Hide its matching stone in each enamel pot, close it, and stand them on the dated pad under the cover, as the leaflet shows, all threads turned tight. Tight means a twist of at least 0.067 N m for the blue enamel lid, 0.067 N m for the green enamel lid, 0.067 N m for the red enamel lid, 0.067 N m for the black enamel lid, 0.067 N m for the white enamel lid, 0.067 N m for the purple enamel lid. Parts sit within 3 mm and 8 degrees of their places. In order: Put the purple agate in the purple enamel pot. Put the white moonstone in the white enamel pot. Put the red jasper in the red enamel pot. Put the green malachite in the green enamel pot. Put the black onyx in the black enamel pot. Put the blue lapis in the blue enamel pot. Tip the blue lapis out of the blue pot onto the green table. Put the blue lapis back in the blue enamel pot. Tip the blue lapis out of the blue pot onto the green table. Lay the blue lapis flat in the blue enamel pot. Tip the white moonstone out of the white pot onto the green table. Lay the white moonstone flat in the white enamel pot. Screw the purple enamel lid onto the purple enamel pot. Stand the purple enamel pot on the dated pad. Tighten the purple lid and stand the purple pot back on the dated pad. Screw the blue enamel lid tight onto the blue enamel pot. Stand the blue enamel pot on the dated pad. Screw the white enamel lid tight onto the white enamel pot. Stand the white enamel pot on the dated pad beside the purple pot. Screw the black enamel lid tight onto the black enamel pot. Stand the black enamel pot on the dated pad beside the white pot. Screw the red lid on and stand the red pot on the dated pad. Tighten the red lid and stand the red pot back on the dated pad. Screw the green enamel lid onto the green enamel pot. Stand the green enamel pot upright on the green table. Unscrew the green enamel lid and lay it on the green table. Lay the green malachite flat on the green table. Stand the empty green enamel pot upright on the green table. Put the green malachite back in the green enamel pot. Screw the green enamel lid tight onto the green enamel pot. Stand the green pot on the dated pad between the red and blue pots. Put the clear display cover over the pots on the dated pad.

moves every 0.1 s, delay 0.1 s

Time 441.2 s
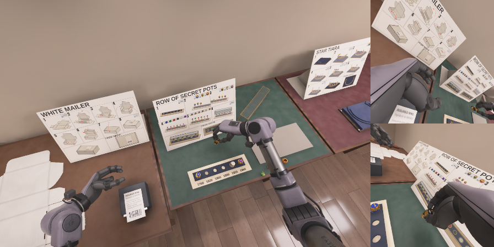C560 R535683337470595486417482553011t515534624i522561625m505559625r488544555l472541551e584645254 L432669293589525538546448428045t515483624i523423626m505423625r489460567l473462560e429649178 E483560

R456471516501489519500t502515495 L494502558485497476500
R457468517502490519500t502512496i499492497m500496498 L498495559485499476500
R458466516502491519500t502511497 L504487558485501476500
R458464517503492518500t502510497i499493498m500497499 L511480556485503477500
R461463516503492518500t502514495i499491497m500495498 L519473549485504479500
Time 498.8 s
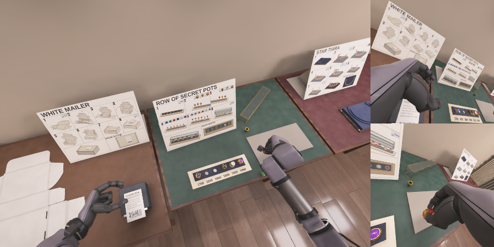C560 R594688325500600499547501588011t515534624i522561625m505560625r488543556l472541551e605641224 L441659272584542534547477415048t515485624i523421625m505421626r489459566l473462559e429642154 E483560

R473506505485483511500 L487515525494495492500t500501500
R467502506485481513500 L487515527493495491500
R460498506487478515500 L486516529491495489500
R456494508491477517500 L486515532491495487500
R451491510493476519500 L486514536491495486500
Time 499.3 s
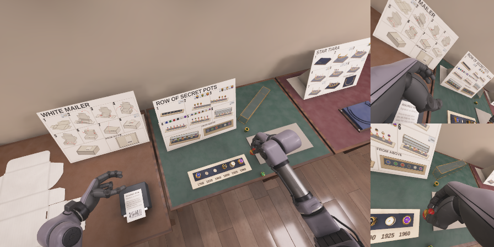C560 R577689326484595472512530595011t515534624i522561625m505560625r488543556l472541551e603642235 L435667286587532537548458423050t515486624i523421625m505421626r489459566l473462559e429647167 E483560

R449488512496477519500m500491496 L488513538490495485500
R447484513499477520500 L489510542489495484500
R448482514502478520500 L491507544489496483500
R447480515504478520500 L494503545488497481500
R447477516506478520500 L497498546488498481500
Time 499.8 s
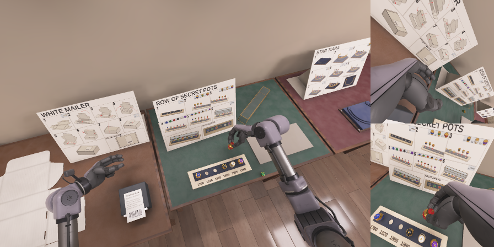C560 R550682331468586459464528589011t515534624i522561625m505560625r488543556l472541551e593643249 L429671307591512539537433436050t515486624i523421625m505421626r489459566l473462559e428650192 E483560

R447475517508479521500 L501493547488500481500
R447473517509481522500 L506488547488501481500
R448472518511482522500 L510483543488502482500
R449470518513483522500 L514479540488504483500
R451469518514485521500 L517476536489505484500
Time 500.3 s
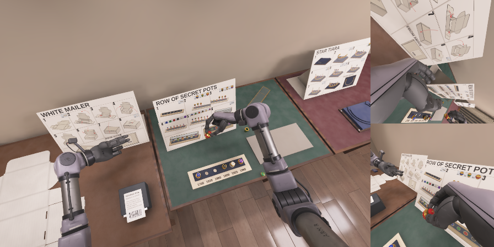C560 R523668340453577458430495571011t515534624i522561625m505560625r488543556l472541551e579642263 L431665330592488538508413452050t515486624i523421625m505421626r489459566l473462559e426643222 E483560

R452468518514486521500 L520473533490505485500
R454467518515487522500 L523472529490505487500
R457466517516489522500 L524470526491506489500
R460465516516491521500 L525470523492506491500
R462466515515492520500 L525471519493506492500
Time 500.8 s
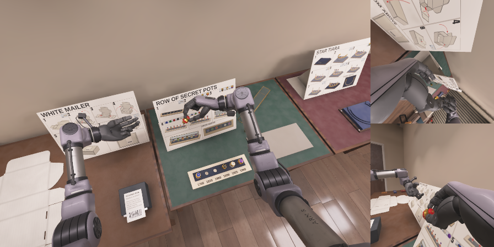C560 R499651349434566464426452546011t515534624i522561625m505560625r488543556l472541551e565636277 L442650345590472532482407468050t515486624i523421625m505421626r489459566l473462559e428630244 E483560

R465466514515493520500 L525473516493506493500
R467466513515494519500 L525473515494506493500
R472468512514496518500 L523475512494505494500
R475469510513497517500 L522476510494505495500
R478471509512498516500 L520478508495504496500
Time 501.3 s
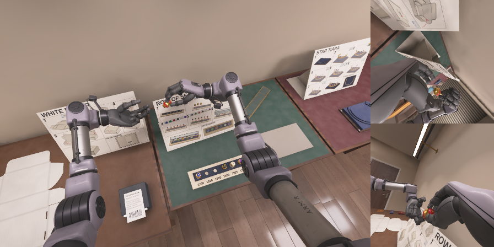C560 R481633356418550471444420522011t515534624i522561625m505560625r488543556l472541551e553625288 L455636353589464527468407482050t515486624i523421625m505421626r489459566l473462559e432620256 E483560

R481473508511499514500 L518480508496504496500
R489483505507500509500 L511488504
hold
L500501499
R500501499
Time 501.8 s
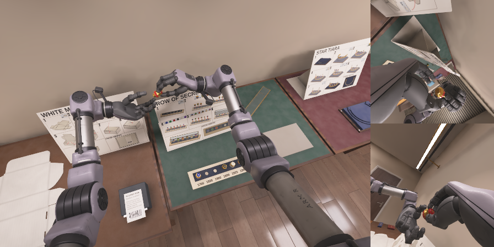C560 R474624358411539476458410510011t515534624i522561625m505560625r488543556l472541551e548616294 L461629355589461525463408488050t515486624i523421625m505421626r489459566l473462559e435614260 E483560

hold
hold
hold
R500500500499499501500 L504498501t500498500i500502500m500502500
R499500501 L509495503t500494500i500505500m500506500
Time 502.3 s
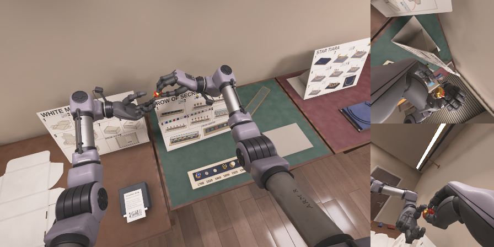C560 R474624358411539476458410510011t515534624i522561625m505560625r488543556l472541551e548616294 L461629355589461525463408487050t515486624i523421625m505421626r489459566l473462559e435614260 E483560

R499500501499499501500 L512494503t500491500i499508500m500509500
L512494503t500489500i499510500m500510500
R500500500500500501500 L509496502t500490500i499510500m500506500
R500500500 L507496502t500497500i500505500m500506500
R500500500499500500500 L504498501t500497500i500504500
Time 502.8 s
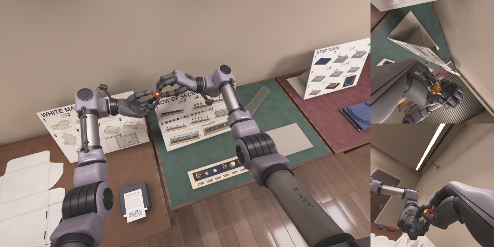C560 R474624358411537474459409511011t515534624i522561625m505560625r488543556l472541551e548614296 L466627357589461525463408487024t515472625i522434625m505433626r489459566l473462559e438615261 E483560

L503500501t501495498i500503499m500504498
R500500500498501499500 L502501501501500500500t501486496i499507498m500506497r500500497l500500498
L501500500502499501500
R500500500499501500500 Lt501487496i500506498m500505498r500500497l500500497
R500500500499501500500 L500500500501499500500t501486496i499508498m500506498r500500497
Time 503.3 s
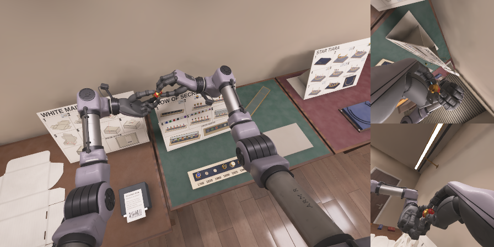C560 R474624358411537474458410513011t515534624i522561625m505560625r488543556l472541551e548615295 L467627357589462525464408486019t515470624i522435625m505436624r489459563l473462558e439615261 E483560

R500500500498501500500 L500500500502499500500t501485496i499509498m500507498l500500498
R500500500498501499500 L500499500m500508498r500500497l500500498
R500500500494503498500 L500499500505498501500t501486496m500507498r500499497l500500498
R500499500490505497500 L500498500508497502500t501488497i499507498m500505498l500499498
R500501499485507497500 L500500499511495503500t500492498i500505499m500504499r500499497l500499498
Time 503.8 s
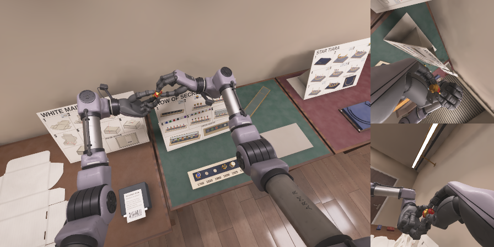C560 R474624359411537475457412520011t515534624i522561625m505560625r488543556l472541551e549618293 L467626357589461525466408480019t515469624i522435625m505436625r488459559l473462554e439617259 E483560

R500501499482509496500 L500500499513493504500t500494499i500504499m500503499r500499498l500499498
R499501499479511494500 L500500500516492504500t500495499l500499498
R499500499476512493500 L501499500519491504500t500497499i500503499m500502499
R499500499473513493500 L501500499521490505500t500498499i500502499m500501499r500500501l500499500
R499500499472514493500 L501499499521489506500r500501502l500500502
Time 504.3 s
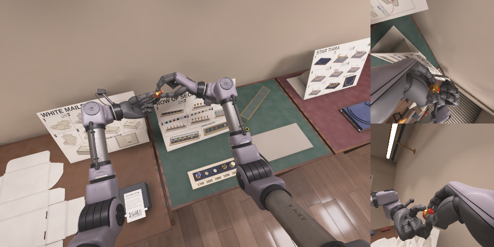C560 R474624358410538477456431557011t515534624i522561625m505560625r488543556l472541551e550631281 L467626357588461526477415452020t515471624i522435625m505435625r488458556l472461551e443626252 E483560

R499500499469515492500m500490495 L500499500523489506500t500495499i500504499m500503499
R499499500468516491500 L500500500524489506500t500491498i500506499m500505499r500500501l500500501
R499499501467516491500 L500500500525488506500t501486496i499508498m500507498r500499499l500500499
R499499500466517490500 L501500499526487506500l500499498
R499500500466517490500t503517494i499492497 L501501499525487507500t501488497r500499498
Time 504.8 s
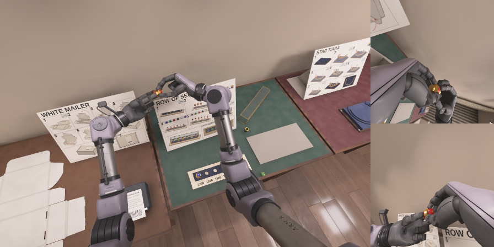C560 R474623358410539480470480593011t515534624i522561625m505560625r488543556l472541551e542638270 L467626357588460527499442419019t515470624i522435625m505436625r488458558l472461553e449635244 E483560

R499499501466517490500 L500501500525487507500t501490497m500506498
R498499501466516490500 L500501500525488506500t500491497i500506498
R499499501467515490500t503518494m500490495 L500501500525488506500t500492498m500505499
R499500501468515491500i499491497 L501501500523489506500i500505499m500504499
R499500501469514491500 L501501500522489506500
